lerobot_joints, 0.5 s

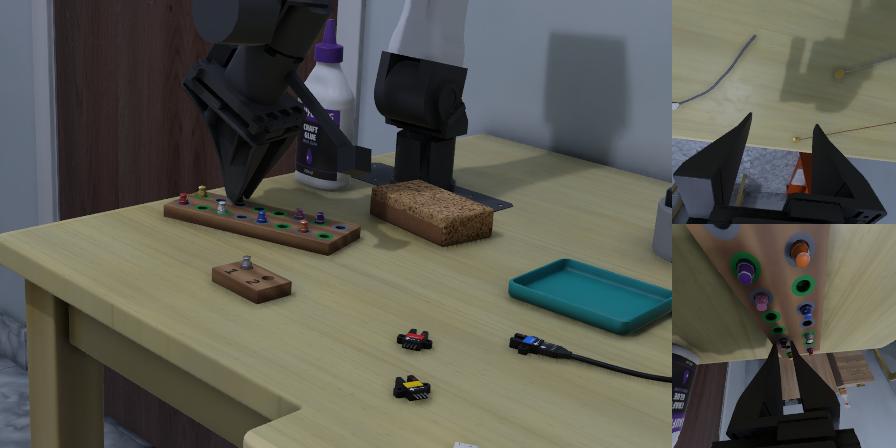R joints 3 -13 138 48 120 77, 280 -336 28, 13 -49 -86, 97 24 2, 17. L joints 2 26 72 83 93 2, 397 296 120, -3 5 -100, 0 100 5, 75. Camera 940 447 337, -67 -67 -32, -72 70 5
{"right_j1.pos": 2.9, "right_j2.pos": -12.6, "right_j3.pos": 137.7, "right_j4.pos": 47.7, "right_j5.pos": 119.5, "right_j6.pos": 77.5, "right_grip.pos": 23, "left_j1.pos": 1.9, "left_j2.pos": 26.5, "left_j3.pos": 72.4, "left_j4.pos": 82.9, "left_j5.pos": 92.8, "left_j6.pos": 1.9, "left_grip.pos": 100}

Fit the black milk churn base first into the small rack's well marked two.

{"right_j1.pos": 2.9, "right_j2.pos": -11.8, "right_j3.pos": 137.6, "right_j4.pos": 47.8, "right_j5.pos": 119.6, "right_j6.pos": 79.4, "right_grip.pos": 22, "left_j1.pos": 1.9, "left_j2.pos": 26.5, "left_j3.pos": 72.4, "left_j4.pos": 82.9, "left_j5.pos": 92.8, "left_j6.pos": 1.9, "left_grip.pos": 100}
